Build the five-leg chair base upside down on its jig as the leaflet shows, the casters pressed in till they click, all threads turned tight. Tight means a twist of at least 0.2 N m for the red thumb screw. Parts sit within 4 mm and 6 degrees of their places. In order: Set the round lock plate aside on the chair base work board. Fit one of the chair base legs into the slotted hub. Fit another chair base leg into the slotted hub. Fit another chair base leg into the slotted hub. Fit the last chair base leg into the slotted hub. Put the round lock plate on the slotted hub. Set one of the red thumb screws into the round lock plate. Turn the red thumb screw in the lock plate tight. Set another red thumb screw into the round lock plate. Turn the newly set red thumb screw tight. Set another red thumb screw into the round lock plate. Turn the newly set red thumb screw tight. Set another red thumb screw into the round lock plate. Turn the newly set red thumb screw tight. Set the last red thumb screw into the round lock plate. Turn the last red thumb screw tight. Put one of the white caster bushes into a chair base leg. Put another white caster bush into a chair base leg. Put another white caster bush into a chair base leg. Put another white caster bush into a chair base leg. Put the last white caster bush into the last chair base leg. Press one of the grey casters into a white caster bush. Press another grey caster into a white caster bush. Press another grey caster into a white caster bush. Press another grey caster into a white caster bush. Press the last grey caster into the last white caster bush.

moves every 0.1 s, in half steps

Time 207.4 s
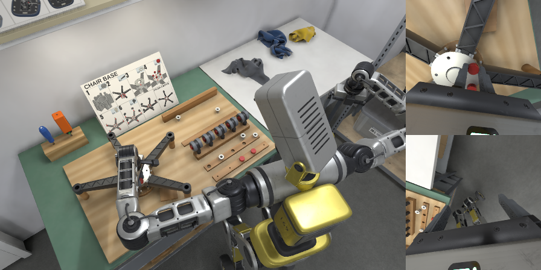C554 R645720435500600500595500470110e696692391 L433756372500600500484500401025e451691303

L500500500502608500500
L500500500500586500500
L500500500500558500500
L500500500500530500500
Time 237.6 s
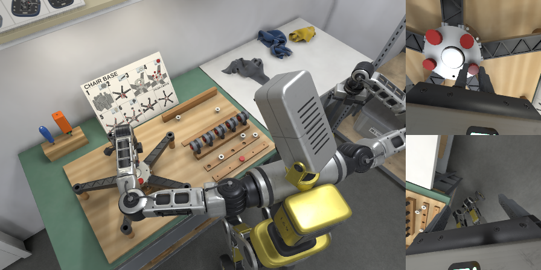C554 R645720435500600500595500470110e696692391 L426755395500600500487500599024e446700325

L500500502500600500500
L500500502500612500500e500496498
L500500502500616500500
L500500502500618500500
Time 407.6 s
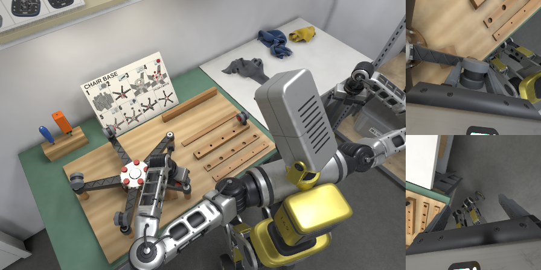C554 R645720435500600500595500470110e696691391 L478739365524595518594482469049e464679283

L500484498
L500490500
hold
hold
L502502500
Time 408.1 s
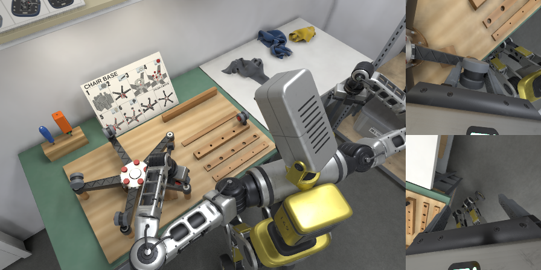C554 R645720435500600500595500470110e696691391 L478738365524595518594482469049e464679283

L502504502500500502500
L502508502
L500514500502500502500
L500520500
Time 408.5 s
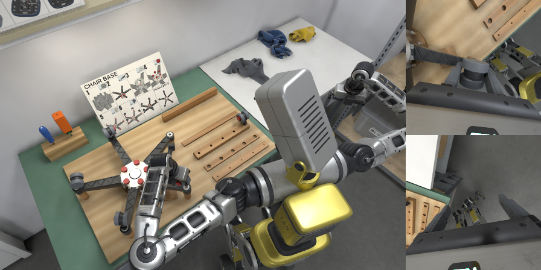C554 R645720435500600500595500470110e696691391 L479740365523596519594484469049e464679283

L502522498
L500518500e498504504
L500514500e498506504
L500512502e496506504
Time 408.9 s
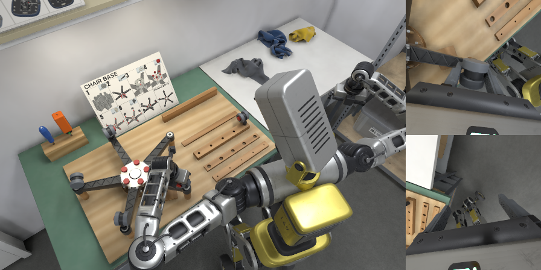C554 R645720435500600500595500470110e696691391 L479744365523596519594484469049e464680284

L502514500
L502518500
L502524500
L504528502
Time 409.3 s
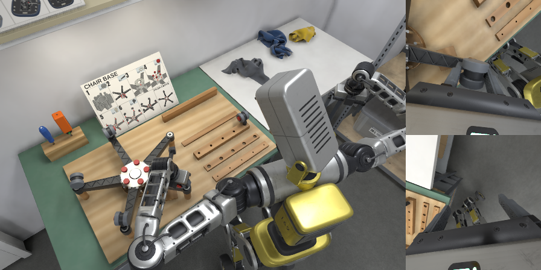C554 R645720435499600500595501470110e696691391 L479745365523595520594484469049e463680284

L502530500
L502528500
L500520498
L498508498
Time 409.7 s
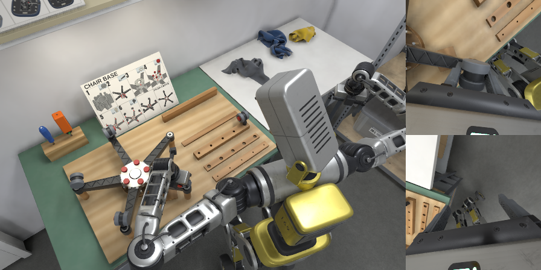C554 R645720435499600500595501470110e696691391 L479747366522595520594484470049e463680284

L498498498
L498490498
L498486498
L498484500
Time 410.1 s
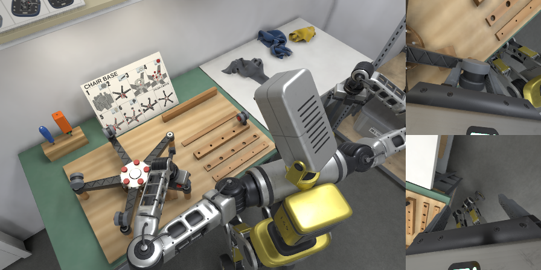C554 R645720435500600500595500470110e696691391 L479746365524595519594483469049e463680284

L500484498
L500488498
hold
hold
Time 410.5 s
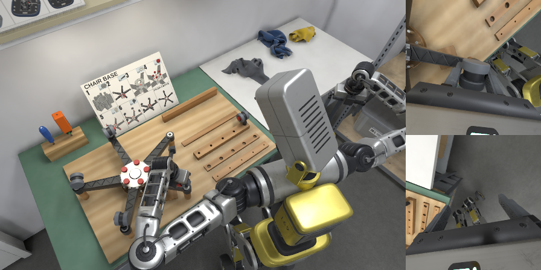C554 R645720435500600500595500470110e696691391 L479744365522596519594484469049e464680283

hold
L500492500
L500484500
L500480500
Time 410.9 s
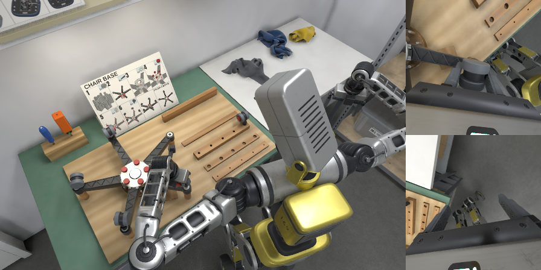C554 R645720435500600500595500470110e696691391 L479742365523596519594484469049e464680283

L500482500
L500488500
hold
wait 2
L502502500
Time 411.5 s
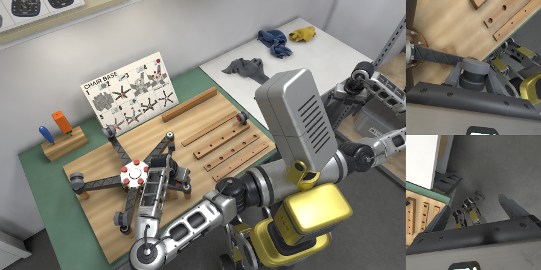C554 R645720435500600500595500470110e696691391 L479739365523596519594484469049e464680283

L502504500500500502500
L502510500
L500514500
L500520500
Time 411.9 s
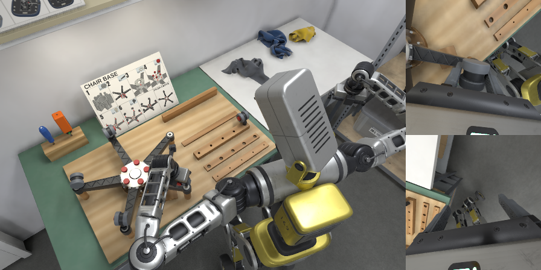C554 R645720435500600500595500470110e696691391 L479742365522596519594485469049e464679283

L500522500
L500518500
L500512500
L500512500
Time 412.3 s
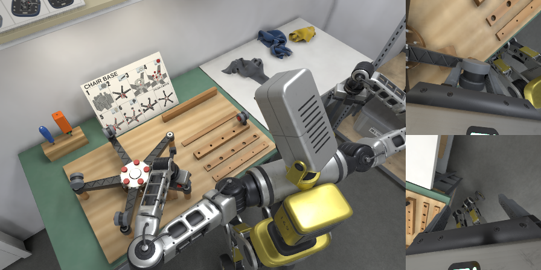C554 R645720435500600500595500470110e696691391 L479745365522596519594485469049e463679284

L502512500
L500510500
L500514502500500502500
hold
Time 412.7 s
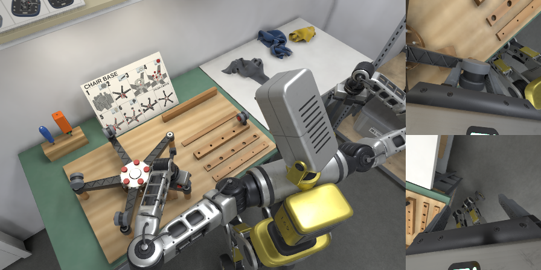C554 R645720435499600500595501470110e696691391 L479747365522596519594485469049e463679284

hold
L500506500
L500500500
L500498500
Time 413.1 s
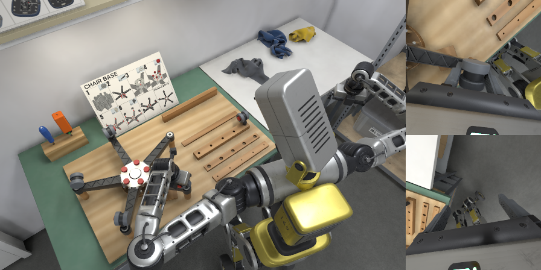C554 R645720435500600500595500470110e696691391 L479747365521596519594485469049e463679284

L500496500500500500515
hold
hold
hold
L498498500
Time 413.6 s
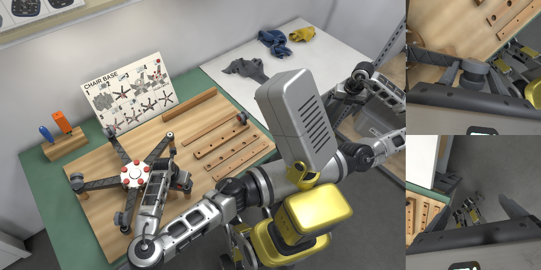C554 R645720435500600500595500470110e696691391 L479746365522596519594485469064e463679284

L498490498
L494476495
L490452497499500494500
L486436498495500487500e498512502
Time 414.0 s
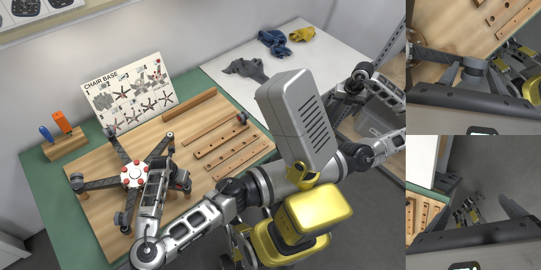C554 R645720435500600500595500470110e696691391 L478740364523595519594483470064e465679283

L488446501495502487500e491516507
L494466503495502491500
L498484502496500496500
hold
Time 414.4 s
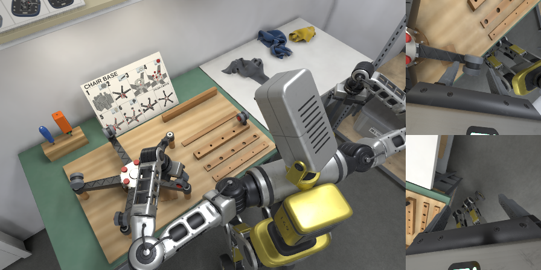C554 R645720435500600500595500470110e696691391 L476732365530594515592476470064e463681284

hold
L500502500500500500460
L500500500500500500460
L500500500500500500462
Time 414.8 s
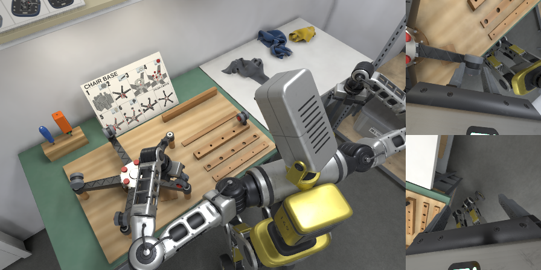C554 R645720435500600500595500470110e696691391 L476732365530594515592476470024e463681284

hold
hold
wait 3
L500506500
L502510500
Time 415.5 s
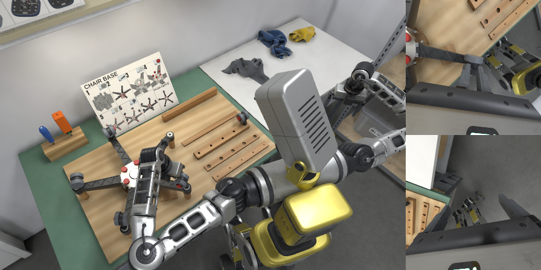C554 R645720435500600500595500470110e696691391 L476732365530594515592476470015e463681284

L502512500
L502510500
L502512502
L504518502
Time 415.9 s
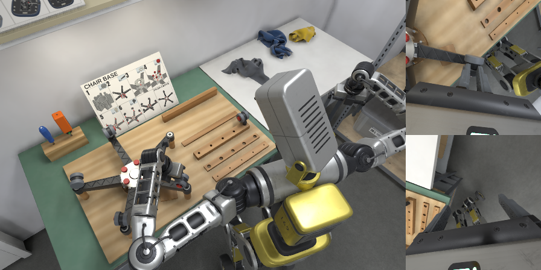C554 R645720435499600500595501470110e696691391 L476733365530594516592476470015e463681284

L504524502
L506530503500500498500
L508534503
L508536503
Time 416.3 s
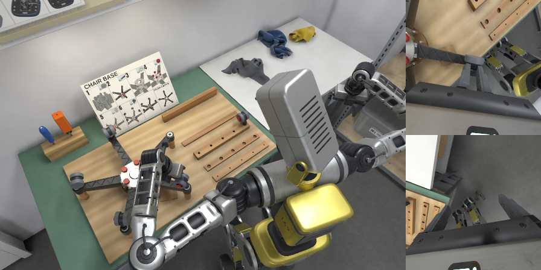C554 R645720435499600500595501470110e696691391 L476734365530594516592476470015e463681284

hold
hold
L506528503
L504520500
L502512500
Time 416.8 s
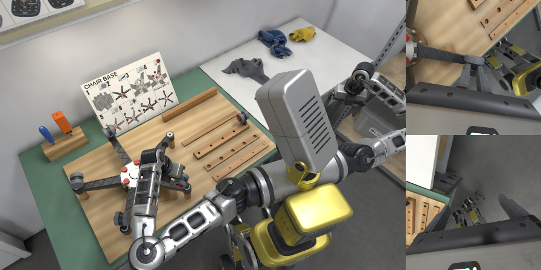C554 R645720435499600500595500470110e696691391 L476734365530594516592475470015e463681284

L500504500
L500498500
L500492500502500500540
L500492500502500500540
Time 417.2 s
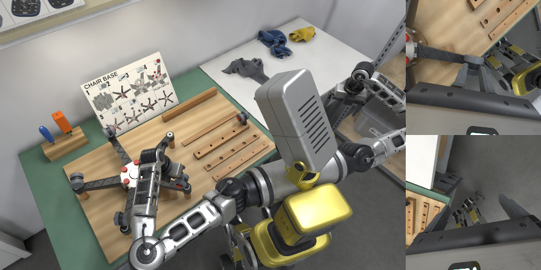C554 R645720435500600500595500470110e696691391 L476732365530594516592475470041e463681284

L500498500500500502538
hold
L500502500500500500500
L502512502
